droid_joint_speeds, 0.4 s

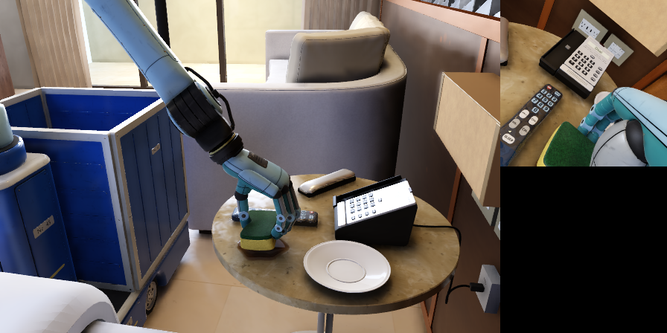R joints -80 10 59 71 -115 -9 103, 327 706 588, 0 -1 -100, -8 100 -1, 45, tips 18 19 149, 25 82 150, 4 81 149, -15 76 146, -33 77 130. Camera 1020 824 1013, -90 -19 -40, -20 98 -2

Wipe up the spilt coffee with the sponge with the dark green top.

[0.01, 0.00, 0.15, -0.13, 0.14, 0.00, -0.15, 0.74, 0.000, 0.000, 0.000, 0.000, 0.000, 0.000, 0.000, 0.000, 0.000, 0.000, 0.000, 0.000, 0.000, 0.000, 0.000]
